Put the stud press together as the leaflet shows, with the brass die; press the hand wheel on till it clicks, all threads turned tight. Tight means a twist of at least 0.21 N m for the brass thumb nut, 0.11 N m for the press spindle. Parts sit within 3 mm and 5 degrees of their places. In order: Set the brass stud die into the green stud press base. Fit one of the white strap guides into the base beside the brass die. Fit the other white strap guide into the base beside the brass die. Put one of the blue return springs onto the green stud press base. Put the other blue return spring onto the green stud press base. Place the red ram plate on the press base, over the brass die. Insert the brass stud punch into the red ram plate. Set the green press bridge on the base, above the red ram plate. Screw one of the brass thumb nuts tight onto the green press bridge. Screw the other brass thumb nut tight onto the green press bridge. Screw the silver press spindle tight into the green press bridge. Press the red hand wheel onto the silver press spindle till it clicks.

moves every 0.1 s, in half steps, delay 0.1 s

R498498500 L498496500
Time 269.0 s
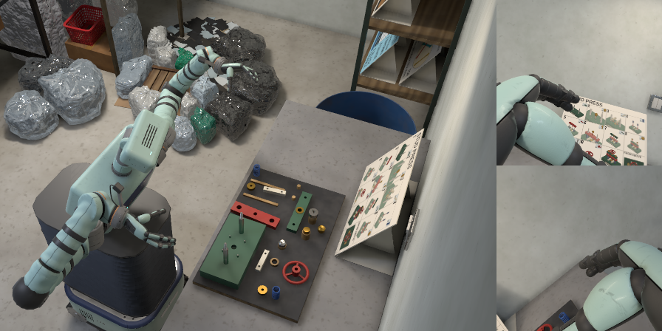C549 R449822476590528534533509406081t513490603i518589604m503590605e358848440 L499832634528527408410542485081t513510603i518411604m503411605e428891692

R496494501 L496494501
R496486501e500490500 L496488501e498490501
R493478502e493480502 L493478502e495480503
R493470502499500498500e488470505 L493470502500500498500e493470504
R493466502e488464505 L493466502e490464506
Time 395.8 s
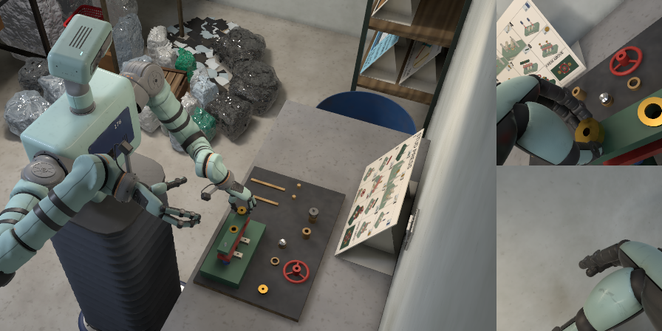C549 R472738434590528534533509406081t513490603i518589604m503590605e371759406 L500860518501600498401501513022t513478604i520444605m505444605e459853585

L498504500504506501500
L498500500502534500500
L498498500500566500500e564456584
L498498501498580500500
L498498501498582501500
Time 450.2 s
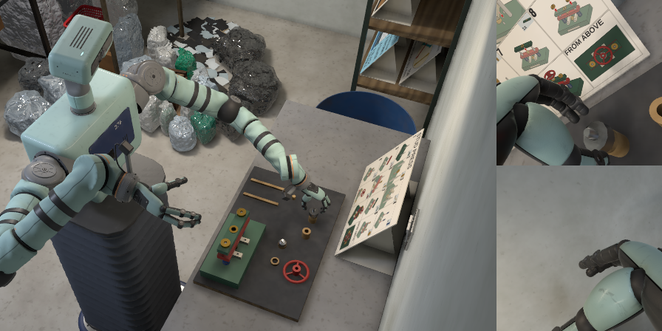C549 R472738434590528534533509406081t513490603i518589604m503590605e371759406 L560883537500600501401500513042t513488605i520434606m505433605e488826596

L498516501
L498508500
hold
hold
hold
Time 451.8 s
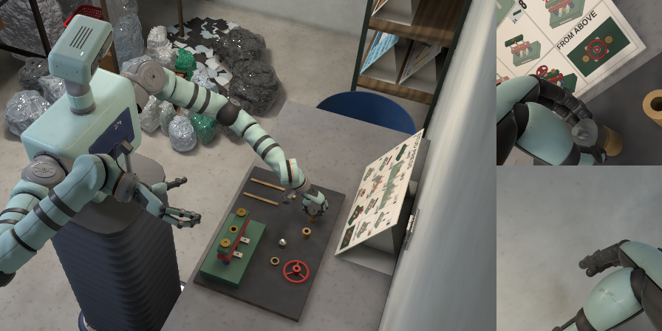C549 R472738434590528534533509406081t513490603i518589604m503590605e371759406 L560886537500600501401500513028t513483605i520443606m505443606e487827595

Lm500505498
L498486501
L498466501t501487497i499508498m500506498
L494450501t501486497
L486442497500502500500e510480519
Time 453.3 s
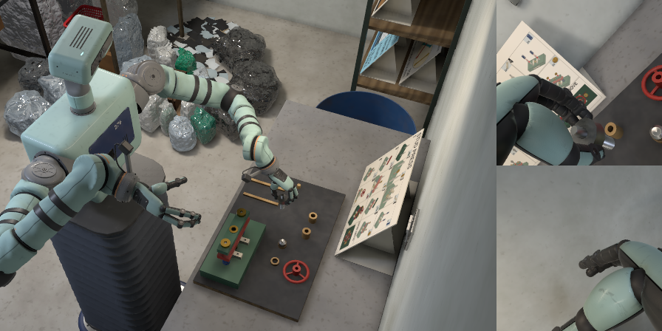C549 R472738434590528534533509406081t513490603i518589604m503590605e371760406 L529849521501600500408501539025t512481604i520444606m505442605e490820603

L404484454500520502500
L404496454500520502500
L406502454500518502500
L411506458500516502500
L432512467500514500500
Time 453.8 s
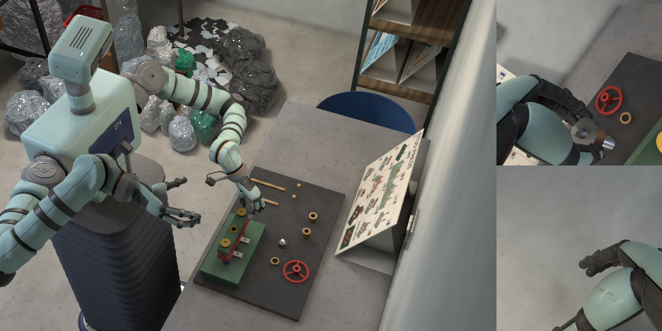C549 R472738434590528534533509406081t513490603i518589604m503590605e371760406 L501847508500600500417500556025t512481604i520444606m505442605e490824592

L459522482500508500500
L481520495500504502500
L494508501
hold
hold
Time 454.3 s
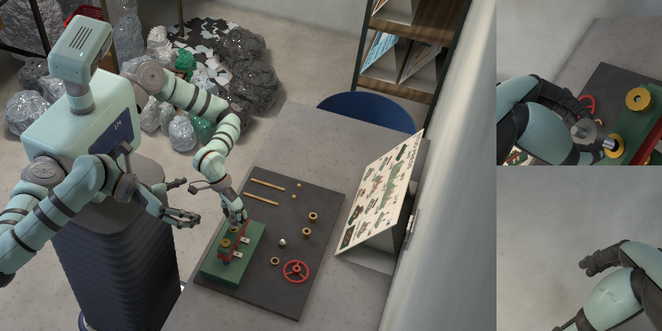C549 R472738434590528534533509406081t513490603i518589604m503590605e371760406 L493851504500600500421500561025t512481604i520444606m505442605e488827589

hold
hold
hold
L499498504501500502500
L499502504501500504500
L500504502
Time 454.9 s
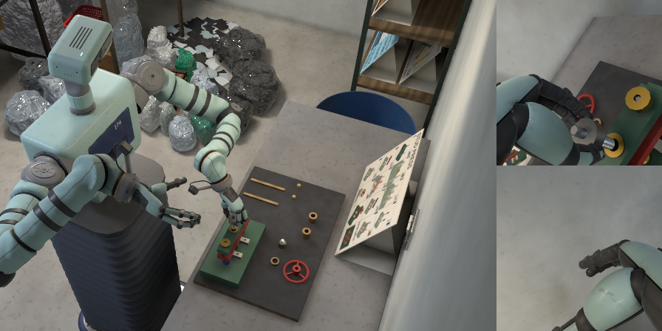C549 R472738434590528534533509406081t513490603i518589604m503590605e371760406 L493852504499600501421499561025t512481604i520444606m505442605e488827589

L499504504
L497504503500500498500
L497502503501498496500
L499500506499504498500
L499498506498534500500
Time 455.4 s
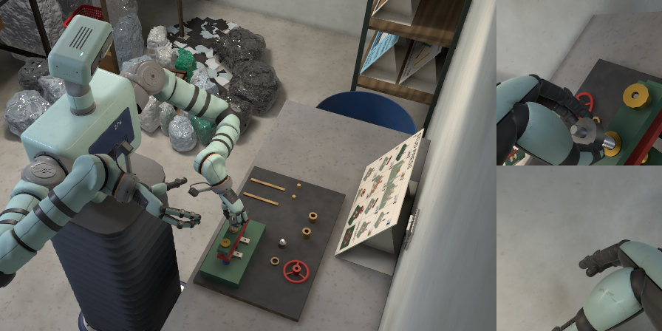C549 R472738433590528534533509406081t513490603i518589604m503590605e371760406 L493853504500600501421499562025t513481604i520444606m505442605e488828590

L499498506500566500500
L499498506500580500500
L499498506498582500500
L499498504498582500500
L499498504498582501500
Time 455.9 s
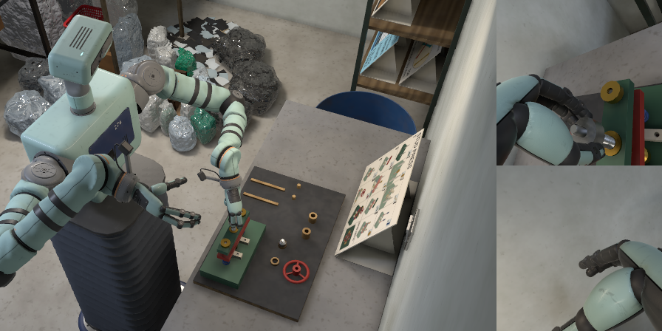C549 R472738434590528534533509406081t513490603i518589604m503590605e371760406 L493854504501600501481499598025t513480604i520443606m505442605e491820600

L501496504498582501500
L501496502498576501500e509488480
L500496502498548501500
hold
L500496502500502500500
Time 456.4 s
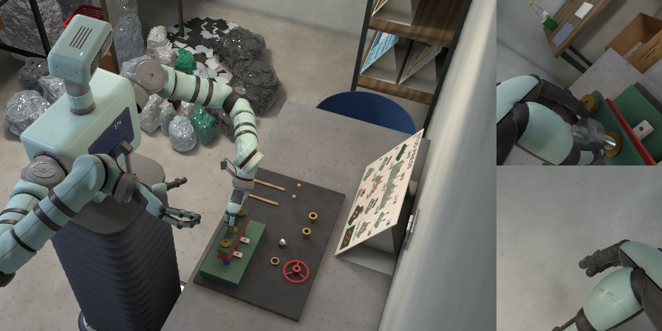C549 R472738434590528534533509406081t513490603i518589604m503590605e371759406 L493854504500600500533500595025t514480605i520443606m505442605e493817597

Lt499484496i498511497m501507498
Lt499488497i499509498m501505499
L499496498t500496499i500503499m500502499
L500496490500500498500t501500500i500499500m499500500
L507496479500498498500t501500500i500498500m499498500
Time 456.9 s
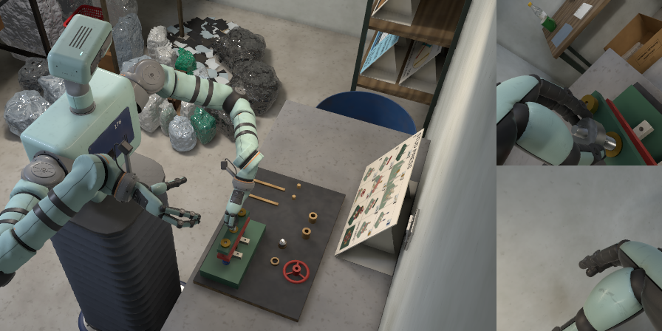C549 R472738434590528534533509406081t513490603i518589604m503590605e371759406 L493854504500600501532500595027t513482605i521444606m505442605e493817597

L511498470500492500500t500499500i500497500m499497500
L509500465500490500500t499498499i500496500m500496500
L500498465500490500500t499498499i500493500m500494500
L489498470500490500500t501500499i500490500m501491500
L481498477498488500500m501493500
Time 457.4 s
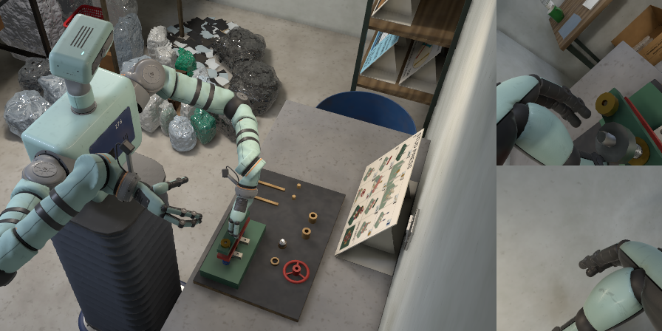C549 R473738434589529534533509406081t513490603i518589604m503590605e371759406 L496854496500600501526499597041t510491604i521438606m505437605e494817590

L472496487498488500500
L467498498500488500500t507499501
L469498509500488500500t510501501
L472498520500488500500t512505502
L484500531500488500500t511509501
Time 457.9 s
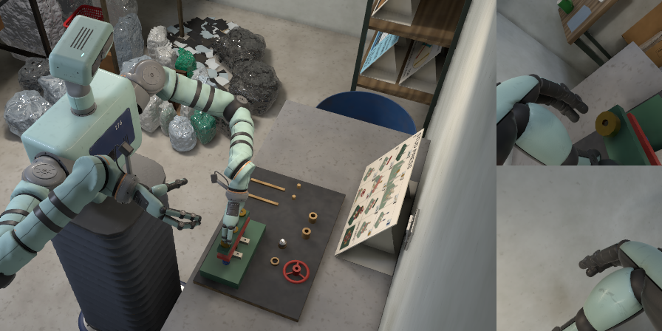C549 R472738433590528534533509406081t513490603i518589604m503590605e370759406 L489854494501600501514499599038t512482604i521431606m505431605e493818590

L498500534500490500500t507511501
L511500531500490500500t502512500
L521502524500488502500t499508500
L525502514500488502500t495500500
L526500504500490500500t494496500
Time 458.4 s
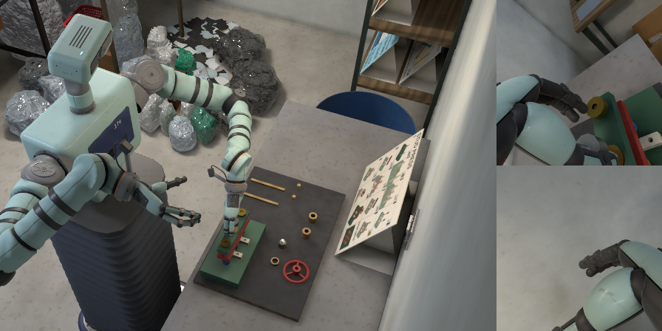C549 R473738434590528534533509406081t513490603i518589604m503590605e371759406 L492854501500600501505499600051t518495605i521431606m505431605e493818596

L522498495500490498500
L520496486500490498500t496495500
L513496479500490500500t497494500
L506498475500490500500t498493500
L496498474500488500500t501492500
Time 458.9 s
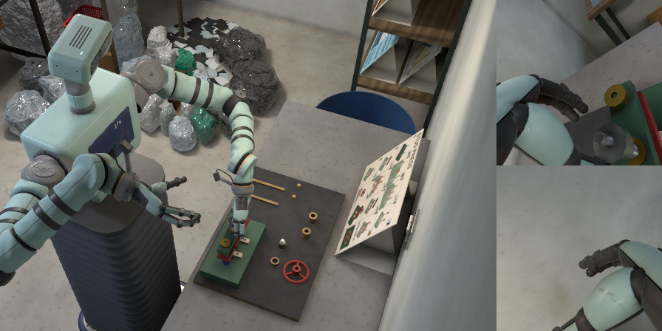C549 R472738434590528534533509406081t513490603i518589604m503590605e371759406 L498855497500600501494499600050t509494604i521431606m506431605e493818592

L485498478498488500500t503492500
L475498486498490500500t505493500
L468498494500490500500t508495500
L468498506500488500500t509500500
L473498518500488500500t509505501
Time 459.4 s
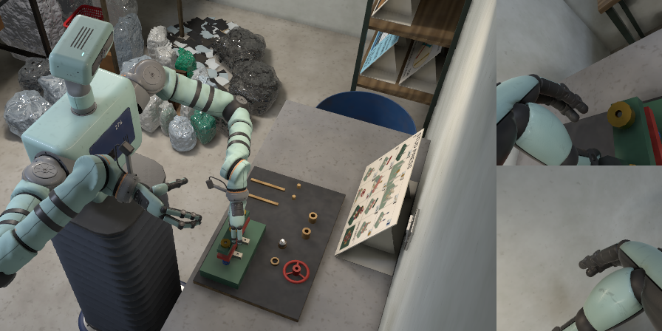C549 R473738433590528534533509406081t513490603i518589604m503590605e371759406 L494855493500600501485499599037t509481603i521431606m506431605e493819589

L485500527500490500500t506509501
L496502534500490500500t503510501
L506502532500488500500t499511501
L518500527500490500500t497510501
L524500518500490500500t495508500
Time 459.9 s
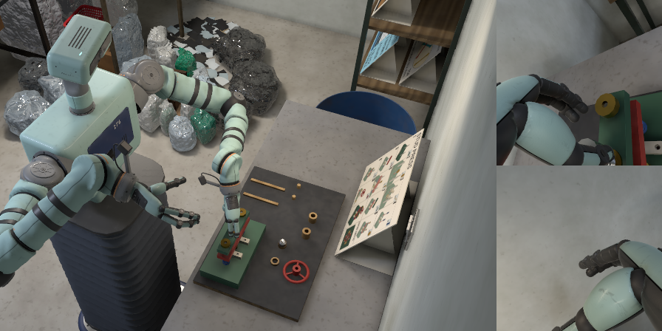C549 R472738434590528534533509406081t513490603i518589604m503590605e371759406 L493855500500600501474499597047t519491605i521431606m506431605e492820596

L527500509500490500500t494504500
L525498498500490500500t494500500
L523498489500490498500t495498500
L515498481500490498500t497496500
L506498477500490500500t499495500
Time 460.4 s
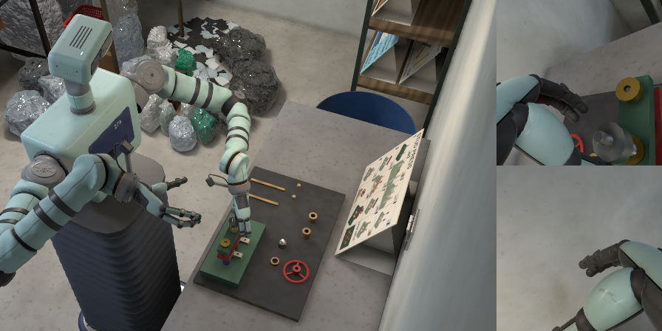C549 R472738434590528534533509406081t513490603i518589604m503590605e371759406 L500856500500600501465499594052t511496604i521431606m506431605e492819595

L496496476498490500500t501493500
L487496478498488500500t504493500
L475498484500488500500t507493500
L469498492500488500500t510496500
L466498504500490500500t512501501
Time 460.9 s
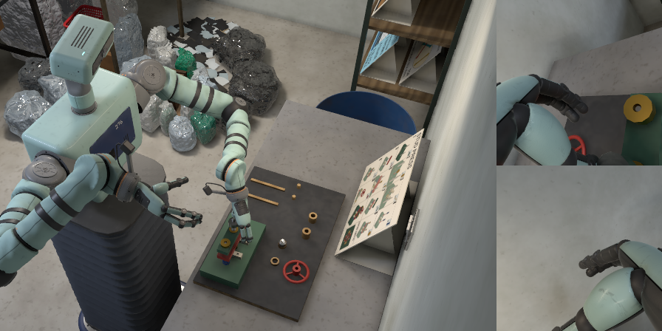C549 R473738434589529534533509406081t513490603i518589604m503590605e371759406 L498856494500600501455499589038t507482603i521431606m506431605e492821588

L469500517500490498500t511507502
L479502528500488500500t508511502
L493500535500488500500t503512501
L506500534500490500500t499509500
L514500526500490500500t497506500
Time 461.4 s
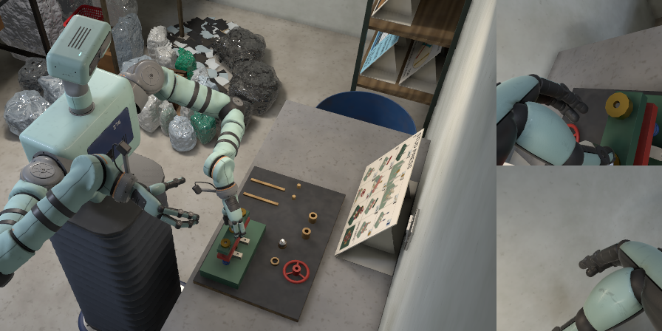C549 R472738434590528534533509406081t513490603i518589604m503590605e371759406 L493856499501600501447499585046t519490605i521431606m506431605e491823592

L511498515t495503500
L503498505t495500500
Lt495498500
Lt496497500
Lt496496500
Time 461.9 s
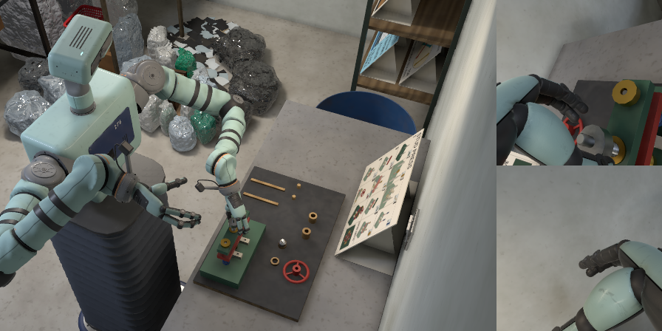C549 R472738434590528534533509406081t513490603i518589604m503590605e371759406 L495856502500600501444499583051t514495604i521431606m506431605e490822594

L511498505498494500500t497495500
L523498508498490501500
L527498500498490501500t498494500
L525498490500490500500t499493500
L517498481500488500500t501492500
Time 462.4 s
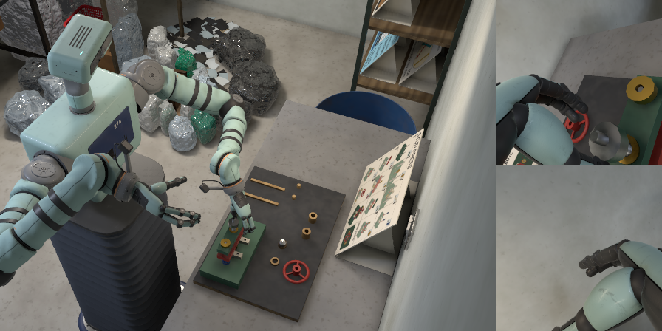C549 R472738434590528534533509406081t513490603i518589604m503590605e371759406 L501856502500600500438500578049t509493604i521431606m506431605e490822594

L506498475500490500500
L494496474500490498500t505494500
L483496477499488498500t507495500
L473498483498488500500t509499501
L469498492500490500500t509503501
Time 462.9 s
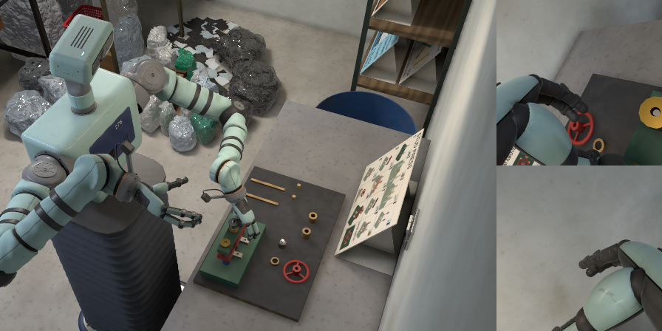C549 R473738434590528534533509406081t513490603i518589604m503590605e371759406 L501857496500600500430500571037t509480603i521431606m506431605e490824586

L468498506500490500500t508508501
L471500518500488500500t505510501
L483500527500490500500t501511501
L494498532500490500500t498508500
L505498530500490500500t496504500
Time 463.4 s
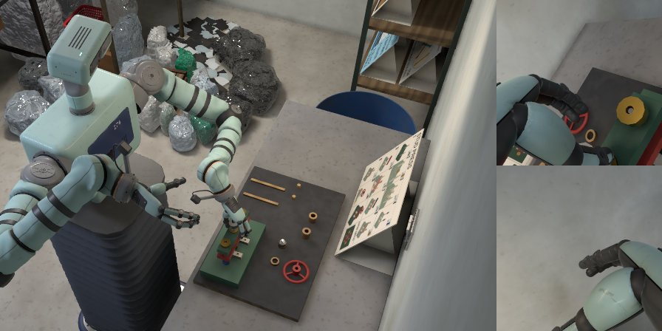C549 R472738434590528534533509406081t513490603i518589604m503590605e371759406 L495857499500600500424500565045t518489605i521431606m506431605e489826587

L512500526500490500500t494501500
L520500519500490500500t494499500
L526498512500488500500t494497500
L526498502500488500500t495494500
L526498494500490500500t497492500
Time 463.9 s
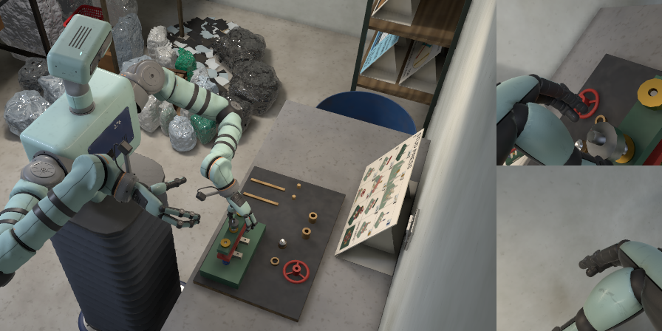C549 R472738434590528534533509406081t513490603i518589604m503590605e371759406 L500857504500600500417500556052t510496604i521431606m506431605e488826591

L518496484500490500500t500491500
L510496476500490500500t503491500
L496498472500490500500t506493500
L483498475498490500500t508495500
L474498481498490500500t510500500
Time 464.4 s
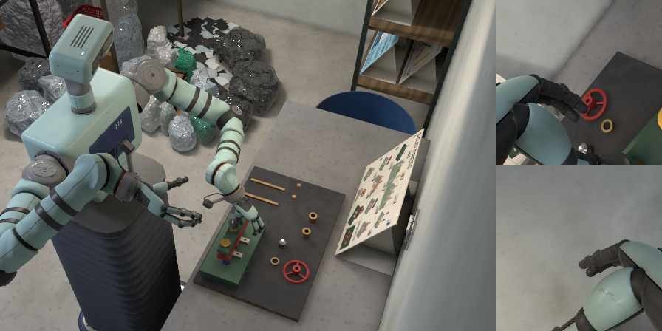C549 R473738434589529534533509406081t513490603i518589604m503590605e371759406 L504857499500600500412499548040t506483603i521431606m506431605e489826585

L469498490500488500500t509505501
L468498505500488500500t507510501
L471500516500490498500t504512501
L479500526500490498500t500513501
L490498533500490500500t497510501
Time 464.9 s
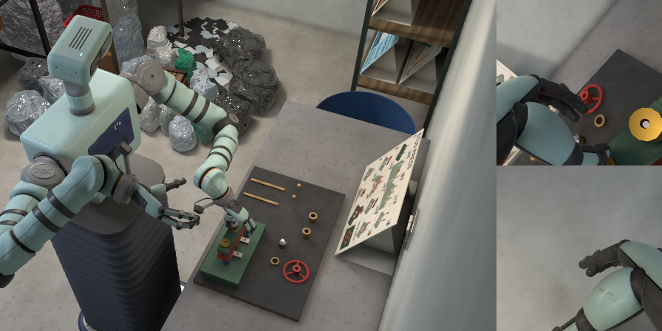C549 R472738433590528534533509406081t513490603i518589604m503590605e371759406 L497857499500600500408500539043t518487604i521431606m506431605e486830581

L503498532500490500500t496506500
L510500527500490500500t495503500
L518500519500490500500t495500500
L523498514500488500500t496498500
L526498504500488500500t497495500
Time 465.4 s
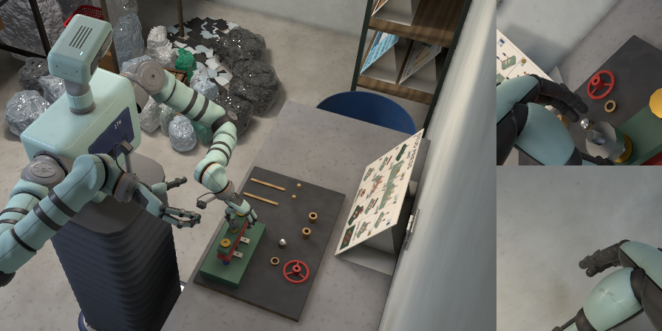C549 R472738434590528534533509406081t513490603i518589604m503590605e371759406 L500858506500600500404500528054t512498604i521431606m506431605e485832586

L524498496500490500500t499493500
L518498486500490500500t502491501
L512498478500490500500t505490501
L499498471500490500500t509490501
L486498472500488500500t512493501
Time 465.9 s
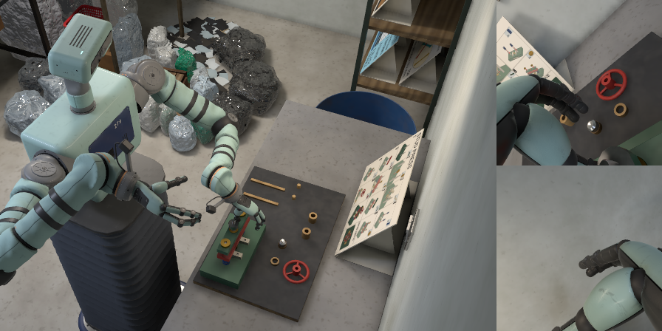C549 R473738435590528534533509406081t513490603i518589604m503590605e371759406 L505858504500600500402500520045t504489604i521431606m506431605e485831582

L475498477500488500500t513499501
L466498488500488498500t512506501
L465500502499488498500t508511501
L470500513498490500500t503513501
L478498523500490500500t498511500
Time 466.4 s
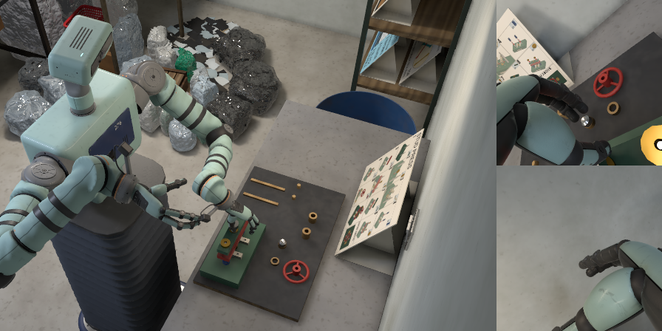C549 R472738433590528534533509406081t513490603i518589604m503590605e371759406 L498858500500600500400500509043t519487604i521431606m506431605e479837575

L487498530500490500500t495505500
L483500520500494500500t494502500e485516504
L478500507t494499500
L484498500
Lt499498500
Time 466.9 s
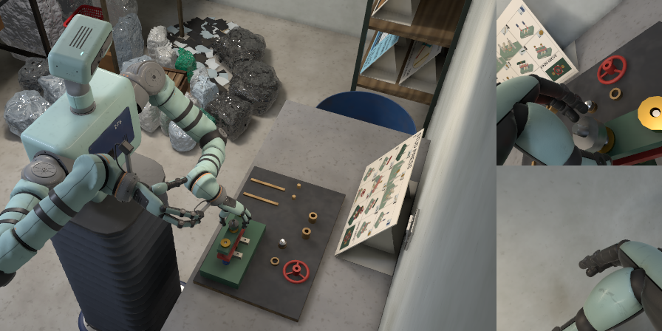C549 R473738434590528534533509406081t513490603i518589604m503590605e371760406 L494859504500600500400500504048t513491604i521431606m506431605e475841575

Lt500499500
L497498503
Lt500497500i499503500m500503500
Lt500495500i499505500m500505500
Lt500495500m500505500
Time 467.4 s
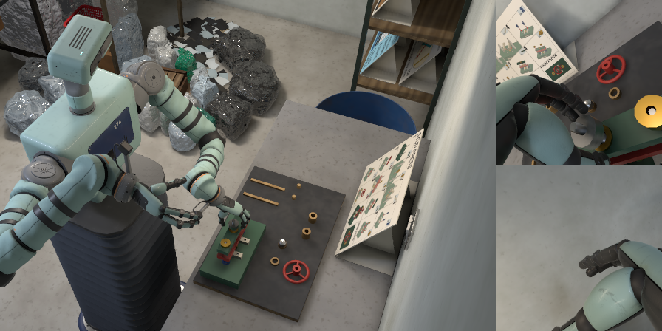C549 R472738434590528534533509406081t513490603i518589604m503590605e371759406 L493858504500600500400500504044t513489604i520433606m505432605e474841575

Lt500495500i500505500m500505500
Lt500496500i500506500m500505500
Lt500496500i500506500m500505500
Lt500496500i500506500m500505500
Lt500496500i500501500m500501500
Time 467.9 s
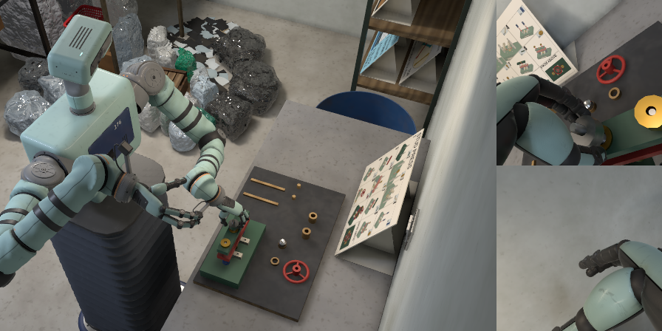C549 R472738434590528534533509406081t513490603i518589604m503590605e371759406 L493858504500600500400500504030t513482605i520440606m505440606e474841575

Lt500496500
Lt500498499i500504499m500502499
Lt501492498i499508498m500506498
Lt501486496i499511497m499510497
L499496504500506500500t501484496i499512497m499510497
L497496503500534500500t501484496
L497496503498566500500
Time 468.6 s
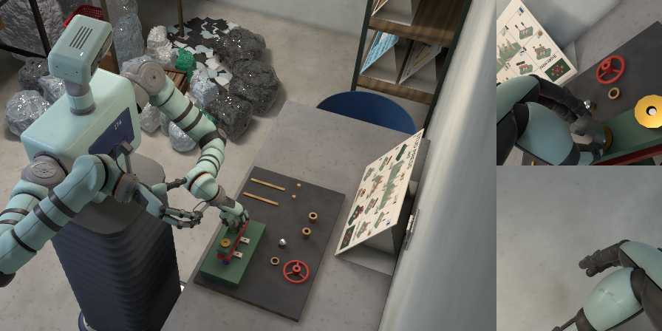C549 R472738434590528534533509406081t513490603i518589604m503590605e371759406 L493859504500600500400500506025t513480604i520442605m505442605e475841576

L497496503498580501500
L499496504500584502500m501508497
L498496501500584502500
L498496501498578501500t495485495i498511497
L496494501498548501500
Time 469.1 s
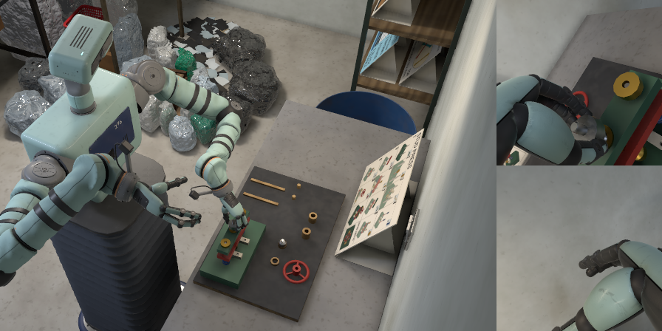C549 R473738434590528534533509406081t513490603i518589604m503590605e371759406 L494859504500600501428499570024t518479604i521442605m504443605e488826593

L497494503498516500500t491485496
hold
hold
L497496503500546502500t489485496
L497496503500580500500
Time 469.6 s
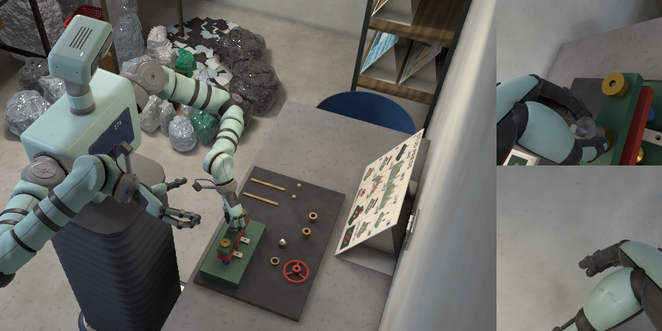C549 R472738434590528534533509406081t513490603i518589604m503590605e371759406 L493859504500600500448500586023t519478604i520444605m505442605e490821599

L503496505498556500500t489486495i499508498m501509497
L509496506
L509496506500504500500t488487495i500504499
L509496506500502500500
hold
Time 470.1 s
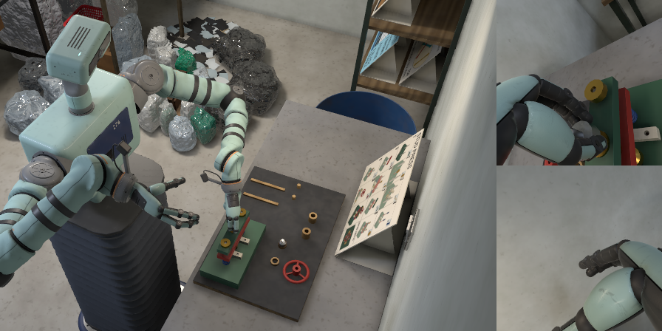C549 R472738434590528534533509406081t513490603i518589604m503590605e371760406 L492859504500600500479500598019t519476604i520447605m506442605e491818601

hold
Lt494491497i499503499m500507498
Lt497497500i500501500m500502500
Lt500501500i500499500m500499500
Lt499501500i500499500m500499500
Lt499502500i500498500m500498500
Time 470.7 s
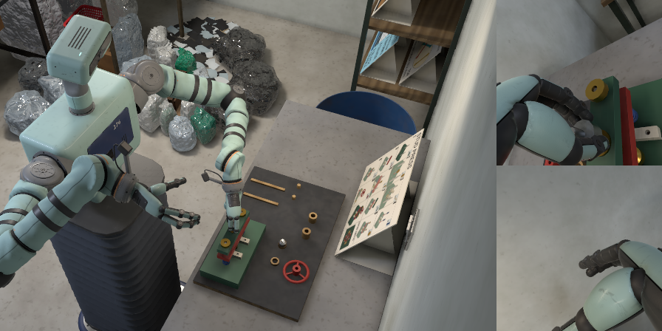C549 R472738434590528534533509406081t513490603i518589604m503590605e371760406 L493858504499600500480500598023t520478604i521445605m506440605e491818601

Lt498502500i500499500m500498500
Lt497505500i499494500m500495500
Lt494509500i500490500m499493500
Lt493509500i499489500m499496500
Lt495505500i499494500
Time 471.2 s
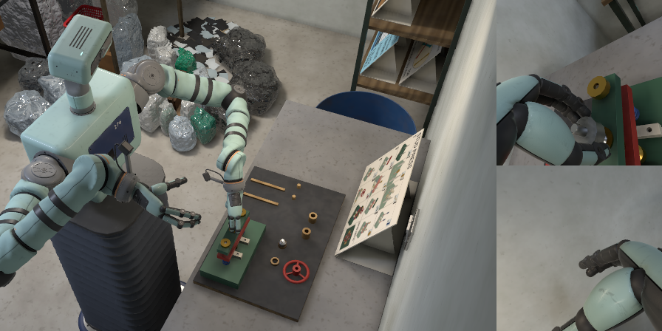C549 R472738434590528534533509406081t513490603i518589604m503590605e371760406 L493858504500600500480500598037t516485604i521437605m506434606e492818601

Li499499500
hold
L498494501
L500478502
L504462501
L520474495500492500500
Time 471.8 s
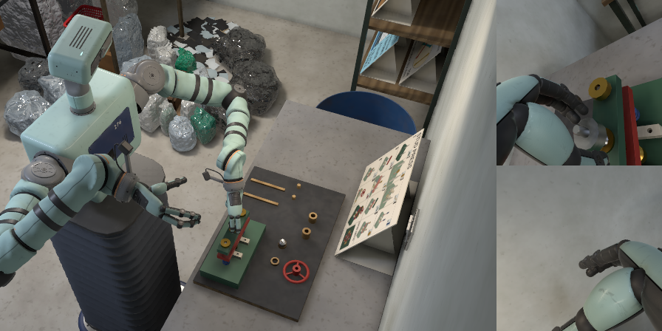C549 R472738434590528534533509406081t513490603i518589604m503590605e371759406 L494855504500600500480500598042t513488604i520433605m506434606e493815601

L542498488500480500500
L564524481500472498500
L578542474500466498500
L585550471500464498500
L587552472500462498500
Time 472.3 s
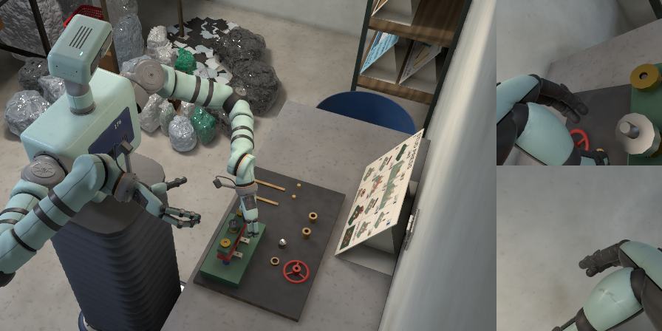C549 R472738434590528534533509406081t513490603i518589604m503590605e371759406 L510860499499600500458499591042t513488604i520434605m505434606e493819592

L585550473499462498500
L585550473499462498500
L585550473501464496500
L580548474501466496500
L565538479499470496500
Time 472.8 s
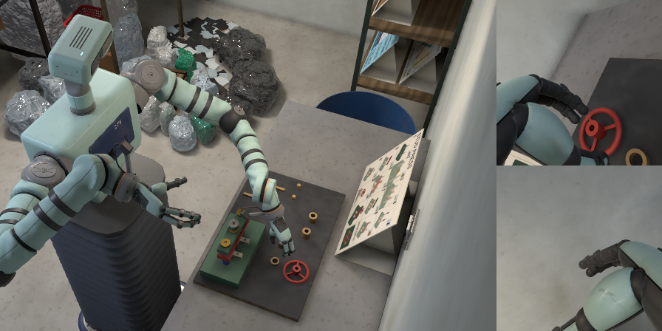C549 R472738434590528534533509406081t513490603i518589604m503590605e371759406 L531874492499600501432498573042t513488604i520434605m505434606e491822578

L546528487499478496500
L524514496
L506502501499496498500
hold
hold
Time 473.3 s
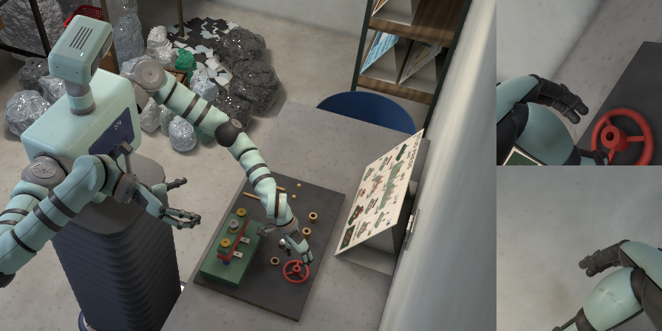C549 R472738434590528534533509406081t513490603i518589604m503590605e371759406 L542881488500600501421500561042t513488604i520434605m505434606e489822566

hold
hold
hold
L500496502
hold
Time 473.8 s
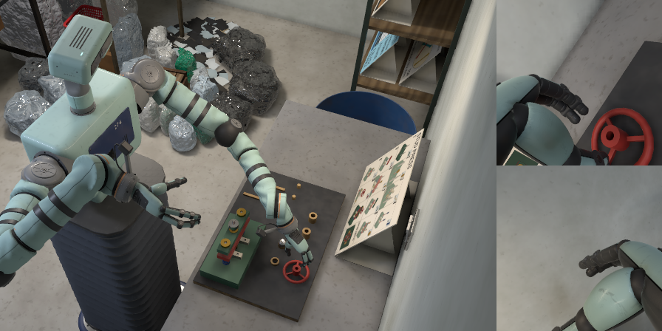C549 R472738434590528534533509406081t513490603i518589604m503590605e371759406 L542881488500600500421500561042t513488604i520434605m505434606e489822566

L499496504
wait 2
L500512500t500497500i500501500m500501500
L501526496t500492499i500504500m500504499
L501528496t500497500i500501500m500502499
L499528496t500500501i500501500m500501500
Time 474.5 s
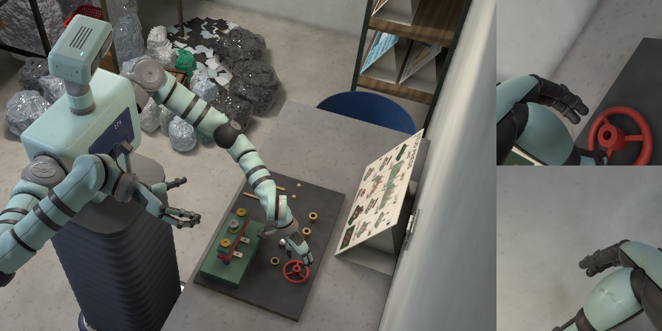C549 R472738434590528534533509406081t513490603i518589604m503590605e371759406 L543885487500600500421500561036t513484604i520436605m505436605e487823563

L498526500t500503500
L500522502500500500500t500502500
L500520502
L499516504
L497508503
